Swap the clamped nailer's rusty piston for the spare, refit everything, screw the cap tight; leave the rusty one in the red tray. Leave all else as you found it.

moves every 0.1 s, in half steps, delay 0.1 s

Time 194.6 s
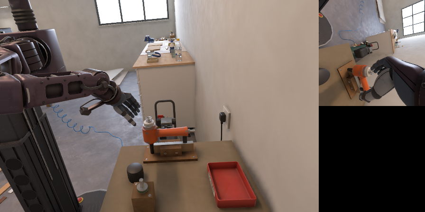C524 R474578391551586500487507599062t513501605i518577606m503577606r490577602l477578591e416523318

R530498557510522531500
R529500553508522533500
R525502549506520533500
R522504545506520533500
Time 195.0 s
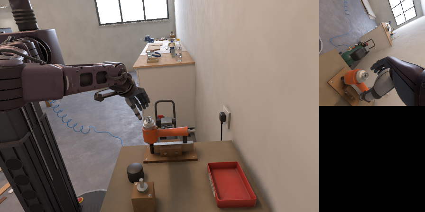C524 R480578402531595500502500600062t513501605i518577606m503577606r490577602l477578591e432522324

R519510538504520534500
R516520528502518534500
R513532519502516528500
R508540511501512522500
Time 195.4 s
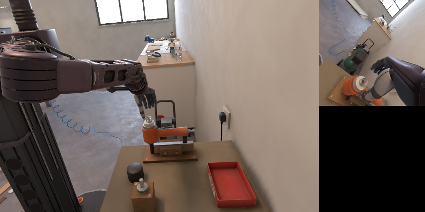C524 R483581409507600500516499599062t513501605i518577606m503577606r490577602l477578591e443522331

R503542506e520498515
R501540504501502504500e513494510
R498538502
R496532503
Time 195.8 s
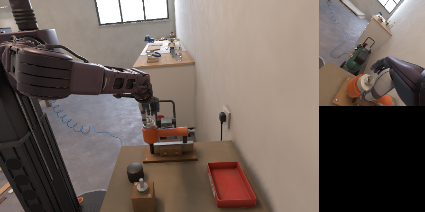C524 R484590410499600500520500598062t513501605i518577606m503577606r490577602l477578591e448522334

R498520500
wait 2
Rm500499500r500499500
Rt500504500i500496500m500495500r500495500l500497501
hold
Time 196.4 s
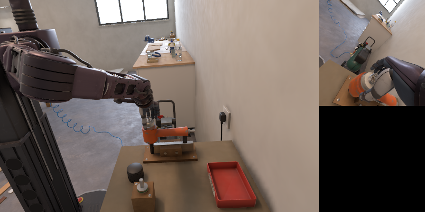C524 R484593409500600500520500598062t513501605i518577606m503577606r490577602l477578591e448524335

Rt500504500m500495500r500495500l500493501
Rt500504500i500496500m500495500r500495500l500494500
Rt500504500i500496500m500495500r500495500l500495500
Rt500504500i500496500m500495500r500495500l500496500
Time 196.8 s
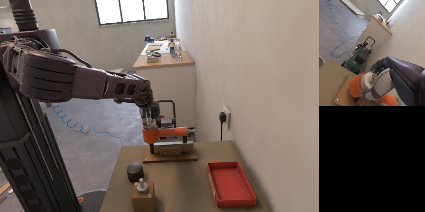C524 R484593409500600500520500598053t513506605i518572606m503571606r490571602l477571592e448524335

Rt500504500i500496500m500495500r500495500l500495500
Rt500504500i500496500m500494500r500495500l500495500
Rt500504500i500495500m500494500r500495500l500496500
Rt500504500i500495500m500494500r500495500l500495500
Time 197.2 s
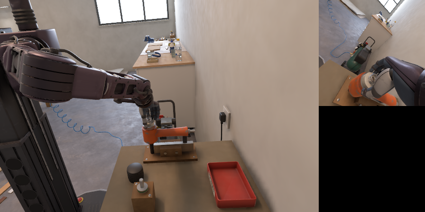C524 R484593409500600500520500598042t513510605i518567606m503564606r490565602l477565592e448524335

Rt500505500i500494500m500494500r500495500l500495500
Rt500505500i500494500m500499500r500495500l500495500
Rt499500500i500494500m500500499r500495500l500495500
Ri500494500r500495500l500495500
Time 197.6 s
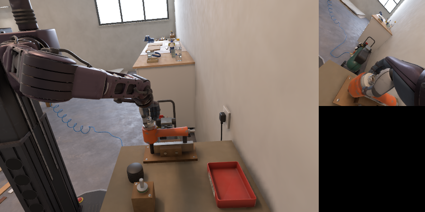C524 R484593410500600500520500598034t513514605i518561606m503561606r490559602l477560592e448524335

Rt500506499i500497499m500495499r500496500
Rt501512498i500495498m500494499
Rt502518497i499492498m500493499
Rt501514497i499493498
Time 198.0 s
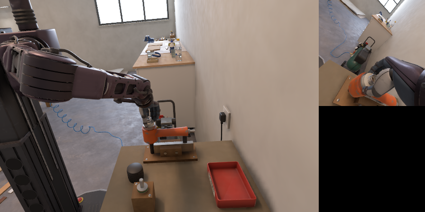C524 R484593410500600500520500598032t513515605i518559605m503561606r490554602l477555592e448524335

R498492502t501514497i499492498r500499500
R498480502m501493498
R498468502
R498462502
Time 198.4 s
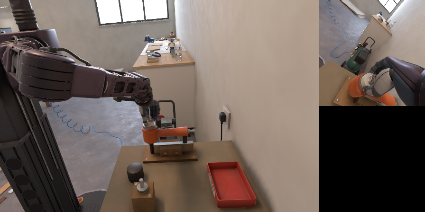C524 R484591410500600500520500598031t513516604i517559605m503560606r490554603l477555592e448523335

R501456492t500515497m500493498
R507448475
R517456445i500492498
R525476418t500516497
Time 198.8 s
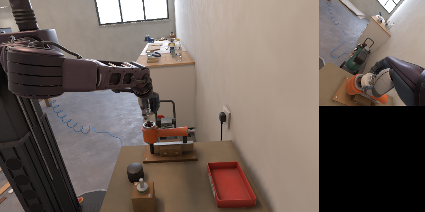C524 R485582406500600500520500598031t513516604i517559605m503560606r490554603l477555592e445521332

R529500401
R531516399
R529540411
R523568428e498516498
